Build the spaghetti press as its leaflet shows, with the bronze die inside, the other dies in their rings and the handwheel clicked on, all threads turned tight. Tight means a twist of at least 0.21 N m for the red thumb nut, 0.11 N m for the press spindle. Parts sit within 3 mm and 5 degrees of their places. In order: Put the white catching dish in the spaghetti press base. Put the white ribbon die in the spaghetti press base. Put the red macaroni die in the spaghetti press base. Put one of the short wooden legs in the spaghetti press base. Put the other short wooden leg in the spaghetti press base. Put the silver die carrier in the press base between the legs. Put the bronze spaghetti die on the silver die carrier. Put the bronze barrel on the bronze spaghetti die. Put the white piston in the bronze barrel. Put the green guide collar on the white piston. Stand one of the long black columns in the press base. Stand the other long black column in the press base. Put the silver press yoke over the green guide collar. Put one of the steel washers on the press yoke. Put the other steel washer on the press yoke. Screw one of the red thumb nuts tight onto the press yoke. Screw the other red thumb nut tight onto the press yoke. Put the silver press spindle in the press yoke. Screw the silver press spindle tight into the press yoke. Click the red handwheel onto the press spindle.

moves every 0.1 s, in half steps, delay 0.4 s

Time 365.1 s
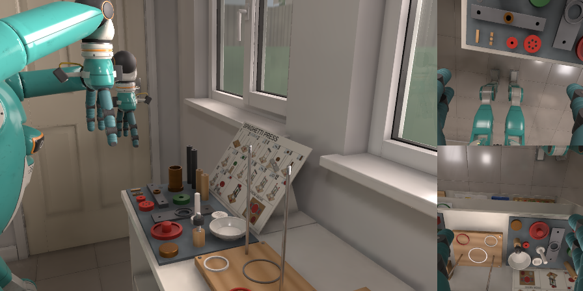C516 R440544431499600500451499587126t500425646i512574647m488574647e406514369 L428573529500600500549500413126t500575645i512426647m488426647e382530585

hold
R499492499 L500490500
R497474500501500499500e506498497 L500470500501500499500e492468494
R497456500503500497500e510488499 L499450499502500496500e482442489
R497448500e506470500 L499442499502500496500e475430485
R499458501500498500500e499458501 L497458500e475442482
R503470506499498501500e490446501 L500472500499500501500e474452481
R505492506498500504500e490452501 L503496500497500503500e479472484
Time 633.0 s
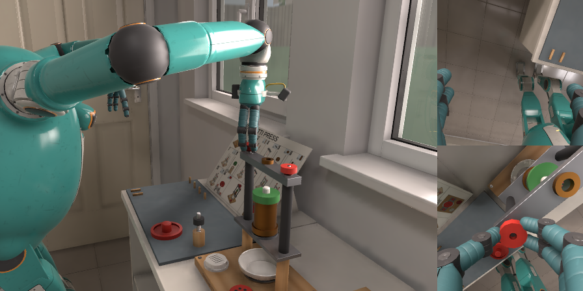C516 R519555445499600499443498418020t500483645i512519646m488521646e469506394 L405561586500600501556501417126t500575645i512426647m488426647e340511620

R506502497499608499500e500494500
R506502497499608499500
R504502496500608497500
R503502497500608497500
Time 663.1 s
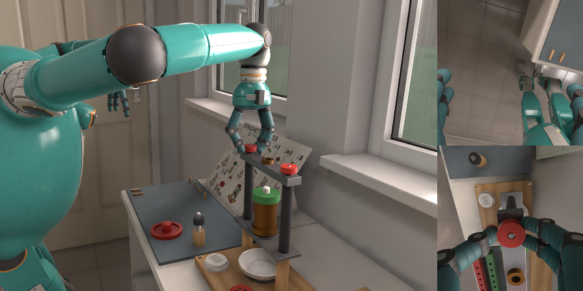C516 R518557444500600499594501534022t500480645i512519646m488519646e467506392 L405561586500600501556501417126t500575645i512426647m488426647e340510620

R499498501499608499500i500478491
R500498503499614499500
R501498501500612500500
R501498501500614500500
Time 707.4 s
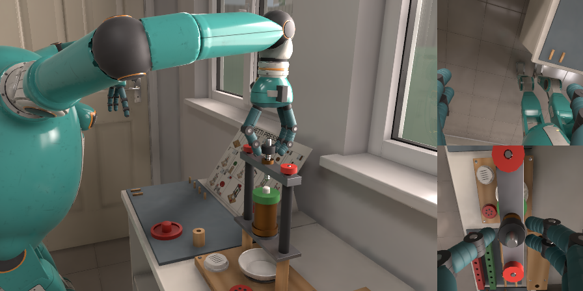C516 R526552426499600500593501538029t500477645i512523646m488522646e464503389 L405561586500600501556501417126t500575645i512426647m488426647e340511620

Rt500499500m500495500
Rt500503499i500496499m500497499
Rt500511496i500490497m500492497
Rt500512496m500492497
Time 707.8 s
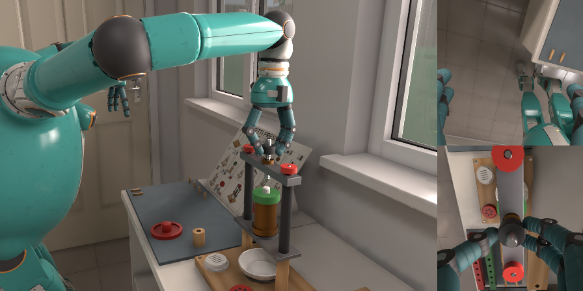C516 R526552426499600500593501537024t500480645i512523647m488518647e464503389 L405561586500600501556501417126t500575645i512426647m488426647e340511620

R500500500500508500500t500513495i500490497m500490496
R499500501500546500500t500514495i500489497m500490496
R499502501499586499500t500515495i500488497m500489496
R500502503499606499500t500515494
R503502503499612499500t500516493i500487496m500488495
R503502503499612499500t500518492i500486495m500487495
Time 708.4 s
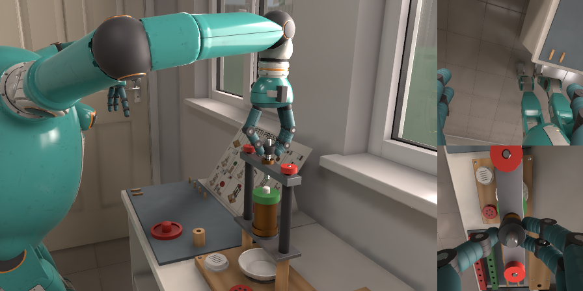C516 R526552426499600500597501524020t500481645i512521646m488516646e463503389 L405561586500600501556501417126t500575645i512426647m488426647e340511620

R504502502499612499500t500520492i500485495m500486495
R506502500499612499500t500521491
R507502502499612499500
R508502500499614499500t500520491
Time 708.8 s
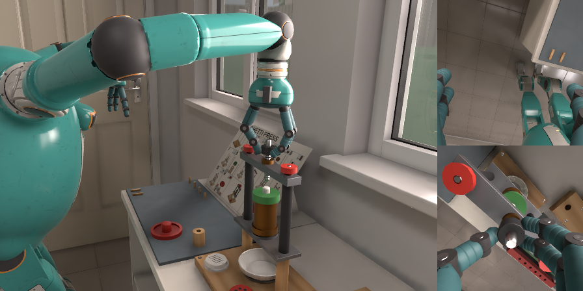C516 R525552426499600500585501447020t500481645i512520646m488516646e463504389 L405561586500600501556501417126t500575645i512426647m488426647e340511620

R509502497499614499500
R509502497499614499500
R510502496497614500500e501496504
R510502493497612500500
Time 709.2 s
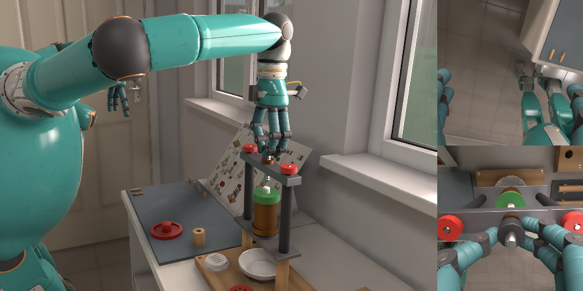C516 R525553427499600500519500402020t500481645i512520646m488515646e464504389 L405561586500600501556500417126t500575645i512426647m488426647e340511620

R509502492496612498500
R507502490496614498500
R507502490496612498500
R506502489497614500500
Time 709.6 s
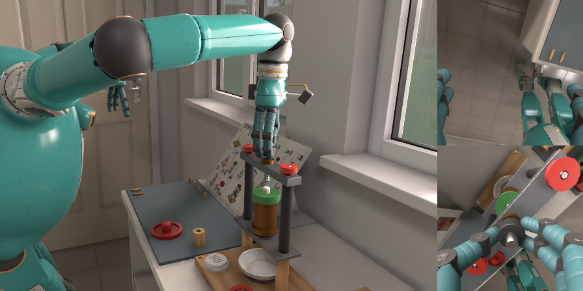C516 R526553427498600500441499420020t500481645i512520646m488516646e464503389 L405561586500600501556500417126t500575645i512426647m488426647e340511620

R505502487497614500500
R502502487497612500500
R500502489496612498500i500484494m500485494
R499502487496614498500
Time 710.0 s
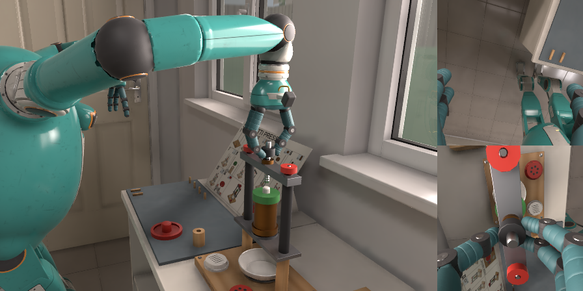C516 R526554427499600500401499490020t500482645i512520646m488516646e464504389 L405561586500600501556500417126t500575645i512426647m488426647e340511620

R498502489497612500500
R496502490497612500500
R495502491497612500500
R495502491497614500500
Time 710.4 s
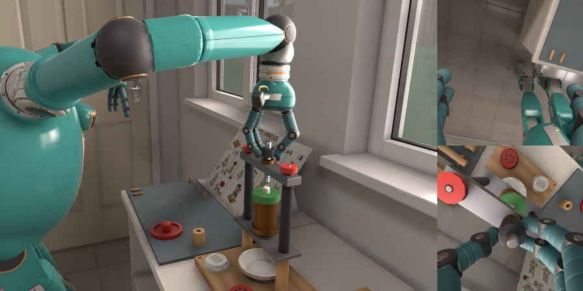C516 R527554427499600500425499566020t500482644i512521646m488516646e464504389 L405561586500600501556500417126t500575645i512426647m488426647e340511620

R495502494499612501500
R493502495499612501500
R494502497499604501500e497494500
R496502498499568501500
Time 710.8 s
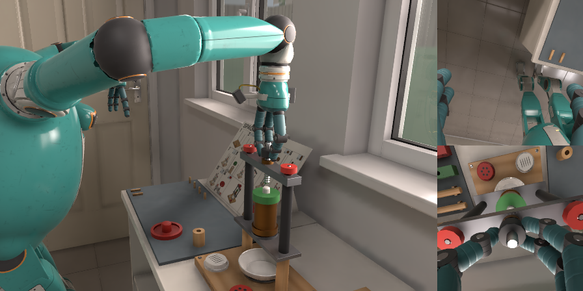C516 R527554426500600500509500600020t500482644i512521646m488516646e464504389 L406561586500600501556501417126t500575645i512426647m488426647e340511620

R496500498
R496500498499504501500
hold
hold
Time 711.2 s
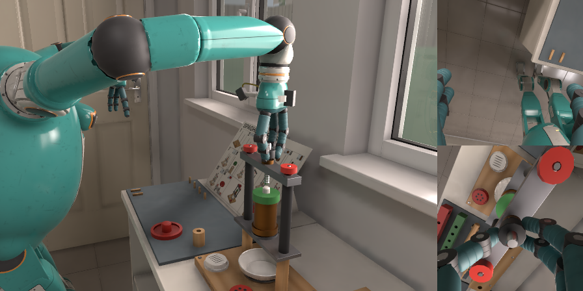C516 R526554426499600500564500577019t500482644i512521646m488516646e463503389 L405561586500600501556501417126t500575645i512426647m488426647e340511620

R497500500500496500500t500514495i500487496m500489496
R497500500500494500500t500505499i500496499m500496499
R497500500499484501500t500499500i500501500m500501500
R499500499499470501500t500498500i500502500m500502500
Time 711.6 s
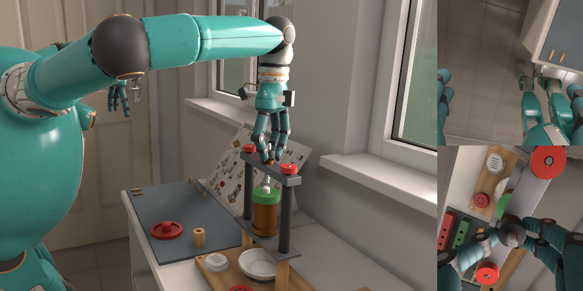C516 R526554426499600500565501576019t500482644i512521646m488516646e463503389 L406561586500600501556501417126t500575645i512426647m488426647e340511620

R499500499501438501500t500497500i500503500m500503500
R499500499501406501500t500496500i500503500m500504500
R500500500501392501500t500496500i500504500m500508500
R499502501501388501500t500496500m500508499
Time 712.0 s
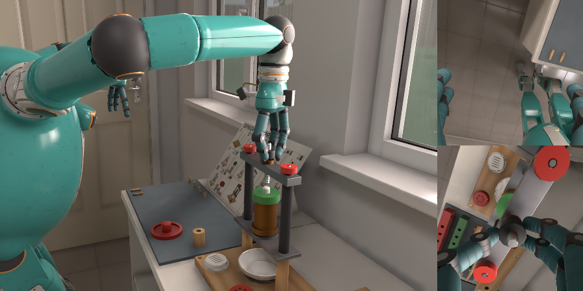C516 R526554425499600500556501583023t500480645i512523647m488518647e463503389 L405561586500600501556501417126t500575645i512426647m488426647e340511620

R500500500501388501500i500500499
R501500501500390500500i500498500m500501500
R501500501500392500500
R501500501501390501500t500499500
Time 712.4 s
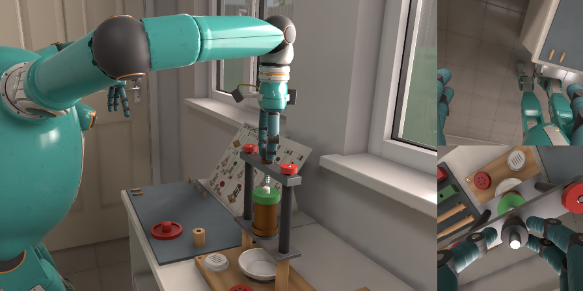C516 R526554425499600500486500599034t500476645i512527647m488525646e463503389 L405561586500600501556501417126t500575645i512426647m488426647e340511620

R501500501501390501500m500499500
R501500501503392500500e499494501
R501500501503390500500
R499498501503390500500
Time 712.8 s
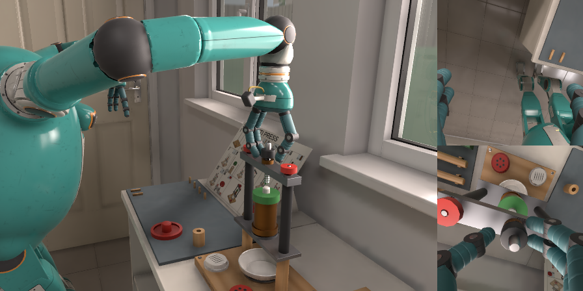C516 R527554426499600499419499558035t500474645i512526647m488526646e464504389 L405561586500600501556501417126t500575645i512426647m488426647e340511620

R499502501501390501500
R499500501500392500500
R499500501501392499500
R499500501503392500500
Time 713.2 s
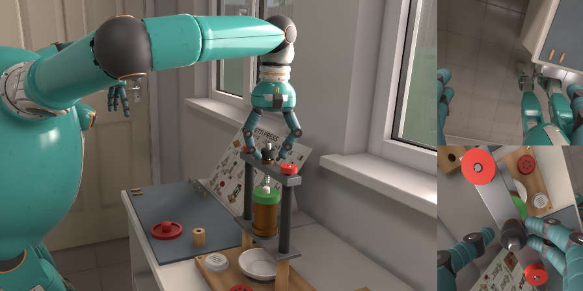C516 R527554426499600500402499482035t500473645i512525647m488526646e464503389 L405561586500600501556501417126t500575645i512426647m488426647e340511620

R500500500501392501500
R500500500501392501500
R499500501501390501500
R497500500503398500500
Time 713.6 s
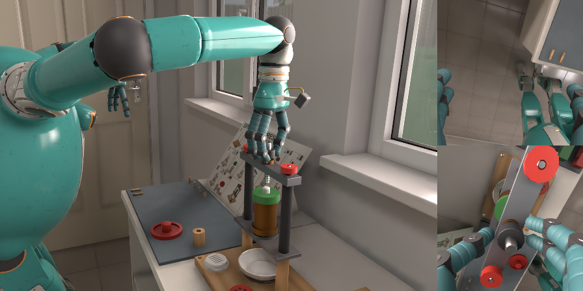C516 R526554426499600500454500411035t500473645i512525647m488526646e464504389 L405561586500600501556501417126t500575645i512426647m488426647e340511620

R497500500501436499500
R500500500500476500500
hold
R500500500
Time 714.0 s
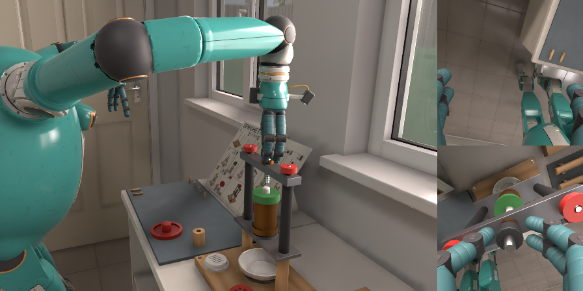C516 R526554426499600500521500402035t500473645i512525647m488526646e464504389 L405561586500600501556501417126t500575645i512426647m488426647e340511620

Rt500503500i500495500m500496500
Rt500504500
Rt500504500i500494499m500496500
Rt500504500i500494499m500496500
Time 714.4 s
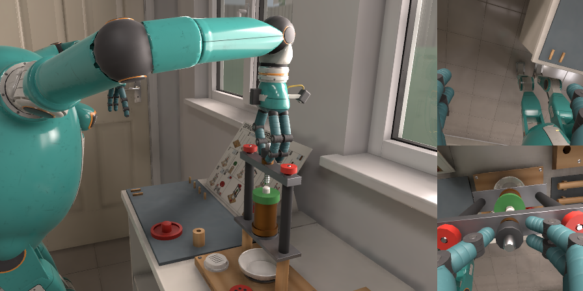C516 R526554426499600500531500405035t500473645i512525647m488526646e464504389 L405561586500600501556501417126t500575645i512426647m488426647e340511620

Rt500499500i500495500m500496500
Ri500496500m500496500
Ri500501500m500496500
Rm500496500
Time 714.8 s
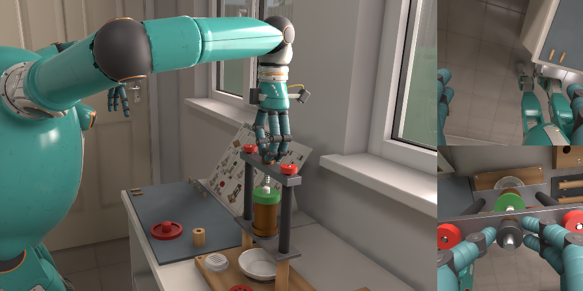C516 R526554427499600500531500405027t500477645i512519646m488522646e464504389 L405561586500600501556501417126t500575645i512426647m488426647e340511620

Rm500496500
Rt500503499i500497499m500498499
Rt500510497i500492497m500493497
Ri500492498
R500500500500508500500t500510497i500493498m500493497
R501500501499546499500t500511497i500491498m500491497
R503500500499588499500t500513496i500490497m500489497
